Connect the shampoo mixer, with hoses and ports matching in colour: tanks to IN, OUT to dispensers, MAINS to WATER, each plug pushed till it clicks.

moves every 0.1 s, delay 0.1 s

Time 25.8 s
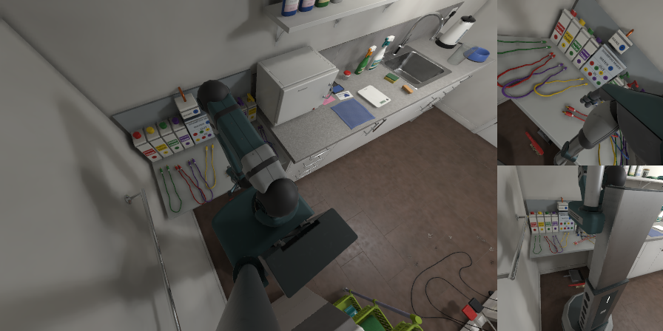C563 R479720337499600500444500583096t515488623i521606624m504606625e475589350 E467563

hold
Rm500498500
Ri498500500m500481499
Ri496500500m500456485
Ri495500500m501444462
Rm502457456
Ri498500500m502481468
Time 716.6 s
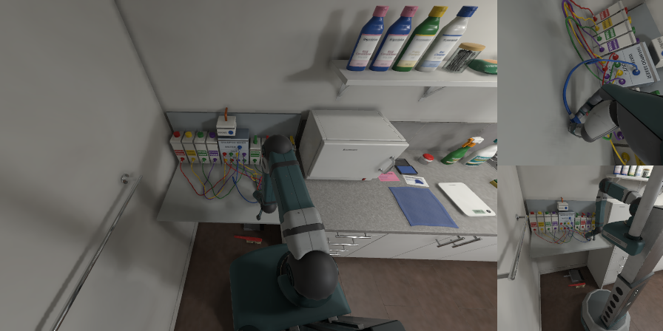C549 R521732379532590531436497577003t516534624i516560625m507545563e524596349 E490549

R500502502508491492500t500508498i501492498
Rt500503499i500497499
R500501500502498498500t500499500i500501500
Rt500497500i500502500
R500501501500500500500
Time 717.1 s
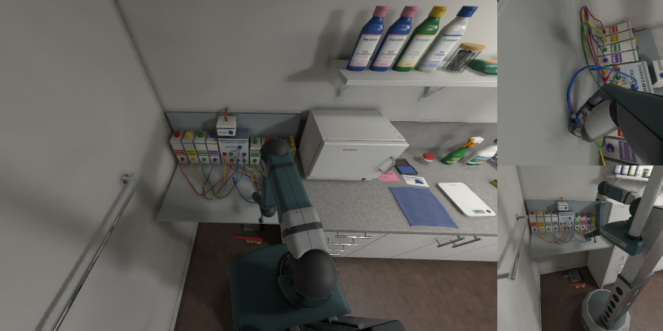C549 R521733380537582544426497567004t516534624i515562625m507545563e523600349 E490549

hold
R500500500
Rt501498500
Rt500499500i500498499m500498511
Rt500504499i501494498m500498510
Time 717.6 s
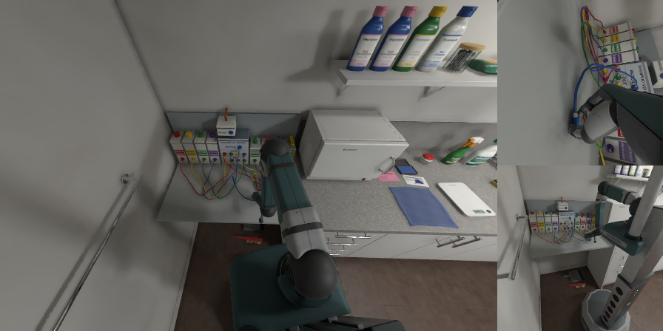C549 R521733380537582544426497567007t516532624i515564625m507545563e523600349 E490549

Rm500499505
Rt500505499i500496499m500501498
Rm500500497
Rm500500497
Rm500500497
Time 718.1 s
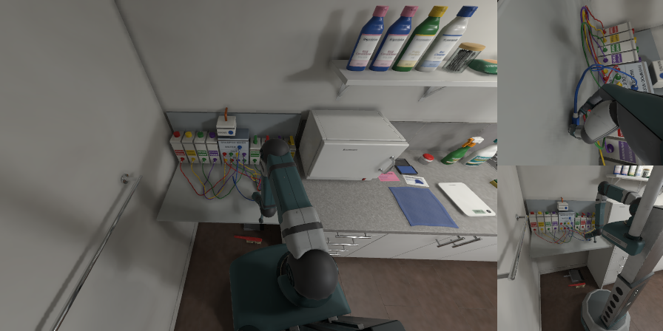C549 R521733380537582544426497567005t515532624i515562625m507544569e523600349 E490549

hold
hold
Rt500508498i501493498
Rt501512497i502488497m500500499
Rt501512496m500501498
Rm500500497
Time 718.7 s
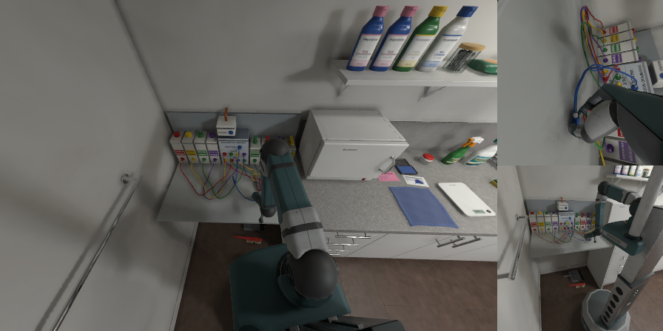C549 R521733380537582544426497567004t516534624i516561625m507544566e523600349 E490549

Rt501512496i502488496m500501498
Rm500500498
hold
hold
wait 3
R500499500
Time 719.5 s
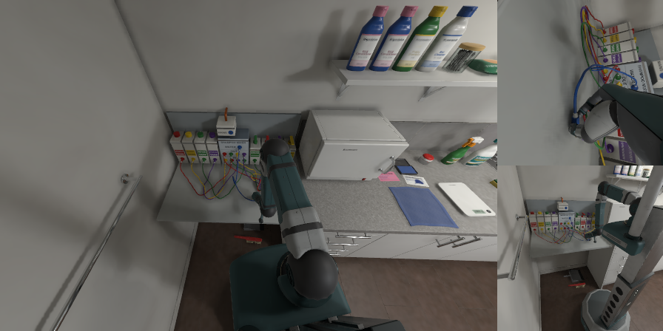C549 R521733380537582544426497567003t516534623i516561625m507545563e523601349 E490549

R500496500
R499489502
R496481504500499500500
R491469509499496498500
R486461516498493495500
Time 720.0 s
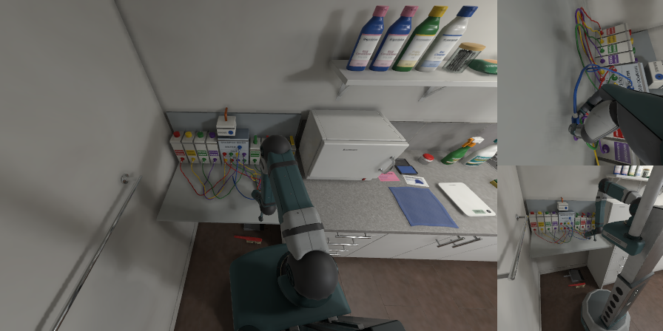C549 R519725382537581545425498566003t516534623i516561625m507545563e523592347 E490549

R482458521497491492500t502514496i502487496
R480460523497489491500t501513496i501488496
R479463525497488490500
R479467525496487489500i502488496
R479469525496487489500
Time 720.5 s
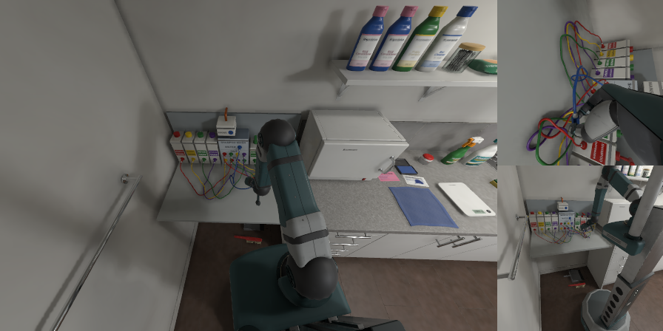C549 R510707393540578548415512552003t515534624i515561625m507545563e520575339 E490549

R479470524496487489500t502514496i502487496
R479472524497487490500
R479473524497487490500
R479474524496486490500t502514495
R479474525496486490500
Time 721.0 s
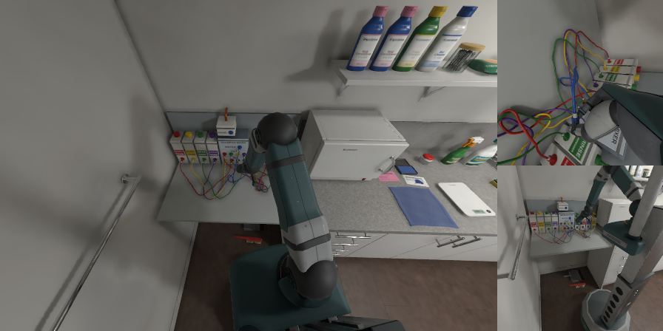C549 R500691406543573553410531529003t515534624i515561625m507545563e518566331 E490549

R479475525497486490500t503517494i503484494
R480476525497486490500t503520492i504480492
R480476525497486491500t503522491i504478491
R479476525497486491500t504525489i504476489
R479477526496486491500t504528487i504473487
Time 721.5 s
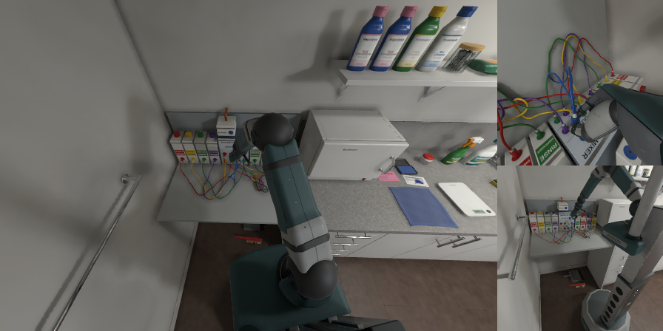C549 R489678419541569560413549504002t515535623i517561625m507545563e515565330 E490549

R479477527496486491500
R479477528497486491500i505473488
R479478528497486492500t504527488
R478478530497486492500
R478478532497488493500
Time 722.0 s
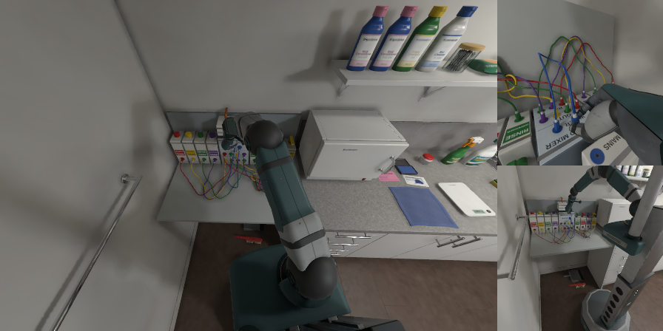C549 R478666434536567565424561479002t515536623i516561625m507545563e511573334 E490549

R484485526498492496500
R491492518
R497496509
hold
hold
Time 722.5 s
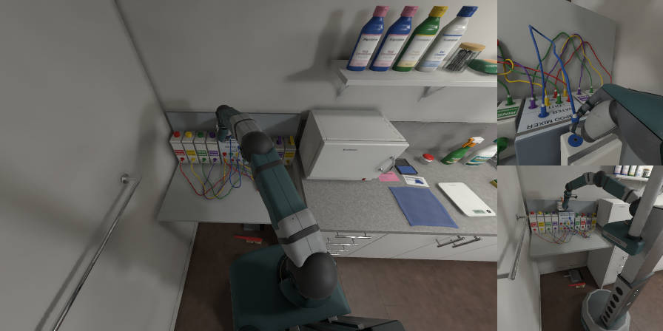C549 R472661443533566567430565471002t515536623i517561625m507545563e507587340 E490549

hold
hold
hold
hold
hold
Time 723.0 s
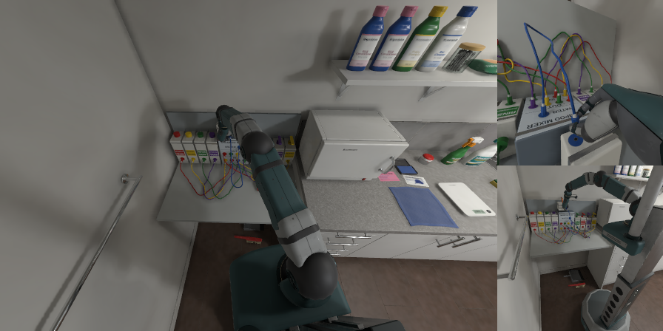C549 R472661443533566567429565471002t515536623i517560625m507545563e507586340 E490549

Rt505527488
hold
hold
hold
hold
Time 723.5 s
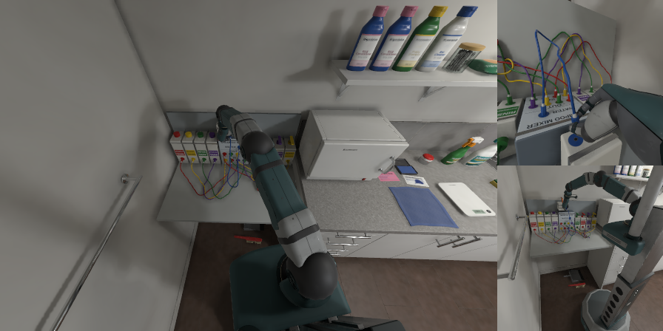C549 R472661443533566567429565471002t515536623i517560625m507545563e507586340 E490549

hold
R500500501499501500500
R500499501499503501500
R501499501500503501500
R501499501500503501500
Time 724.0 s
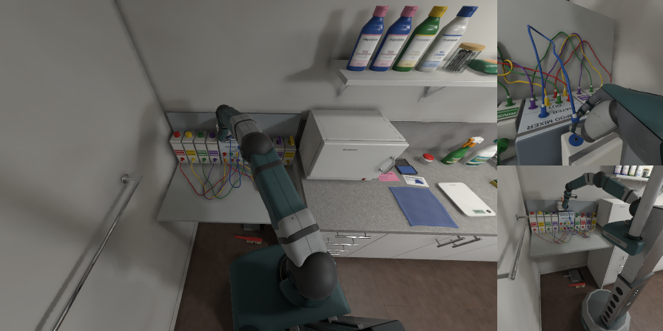C549 R472661443534567566428564472002t515536623i517560625m507545563e507588340 E490549

R501499501500503501500t506527488
R500499502500504501500
R500499502500503501500
R500500501500502501500
R501499501500502501500
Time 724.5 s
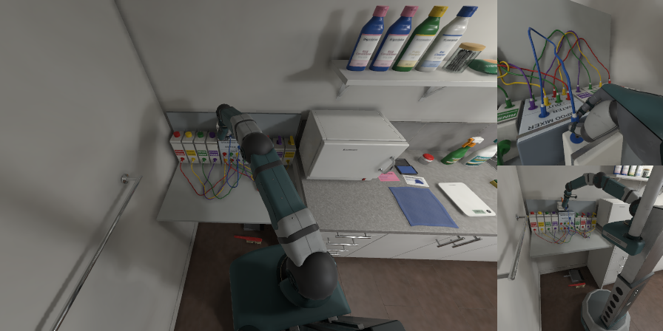C549 R472661444536568564426562476002t517535624i517560625m507545563e507588341 E490549

R500500501
R500501503t504521491i503480492
R499502503t503514495i501487496m500501499
R499502504t502512496i500489496
R499500504
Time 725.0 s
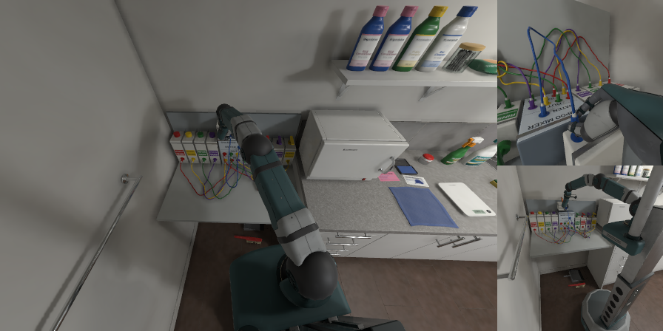C549 R472661445537568563425562477003t518535624i517561625m507545562e507590341 E490549

R500499504t501511496
R500498504t501513496i502486496m500500501
Rt501511496i502488496
Rt500512496i502486496
Rt500515495i503483494
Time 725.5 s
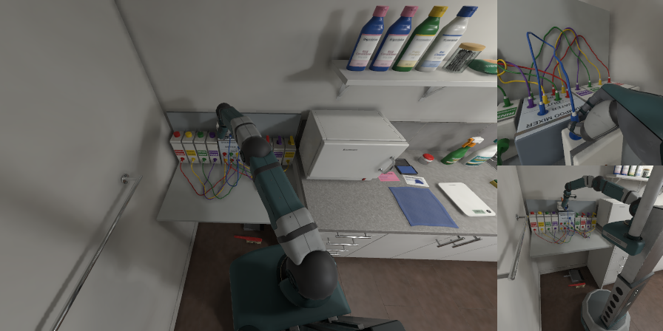C549 R472661447537568563425562477002t519536623i515562625m507545563e507594343 E490549

Rt500518493i503480492
Rt500520492i504477491
Rt501523490i505474489
Rt501526488i506472487
hold
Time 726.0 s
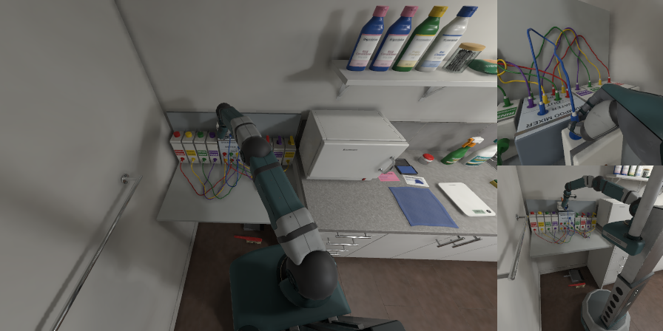C549 R472661447537568563425562477001t519537623i515561625m507545563e507594343 E490549

Rt500525488
hold
hold
hold
hold
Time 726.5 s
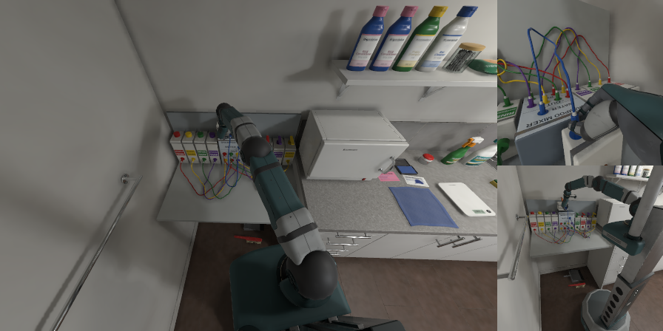C549 R472661447537568563425562477001t519537623i515561625m507545563e507594343 E490549

R501499502
R501498502
R500498502
R500497503t499524489i506471487
hold
R501498504
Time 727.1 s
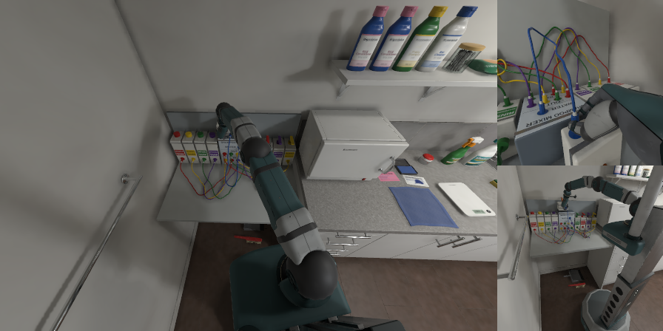C549 R472660447537568563425562477001t519537623i515561625m507545563e507595343 E490549

R501498504
hold
hold
Rt498524489i506471486
R501499502
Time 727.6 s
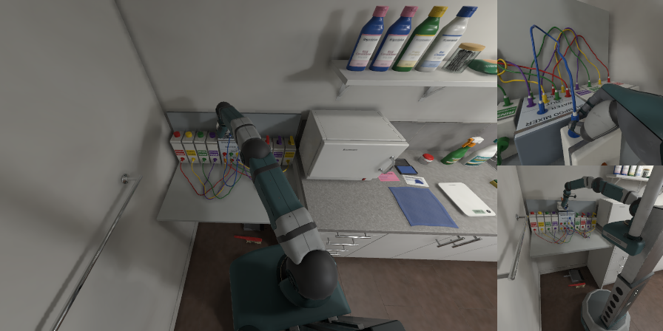C549 R471660448537568563425562477001t519537623i515561625m507545563e507596343 E490549

hold
hold
hold
hold
R502498504t498529485i507466482
R502498505t498530485i507465481
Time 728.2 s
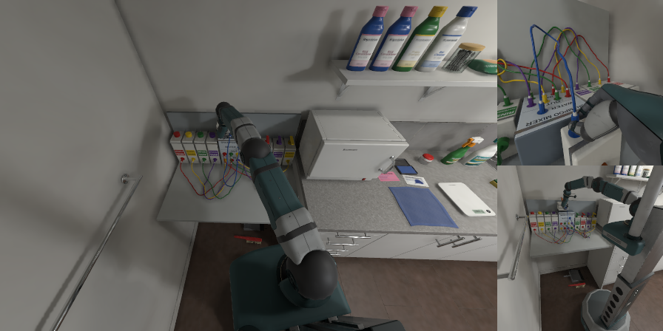C549 R471660448537568563425562477001t518537623i515561625m507545563e507596343 E490549

R502498506500501500500
R501499506
hold
R501499506
hold
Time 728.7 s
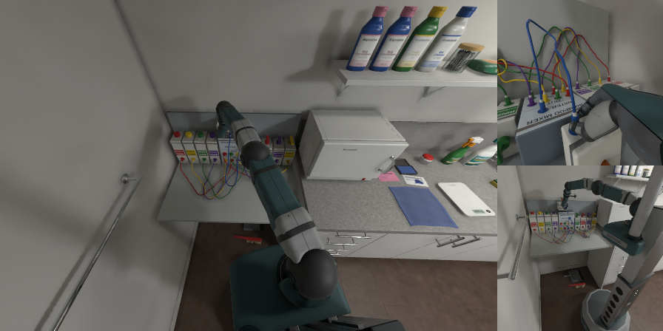C549 R472660449538569562425562477001t517537623i516561625m507545563e507601345 E490549

hold
hold
hold
hold
hold
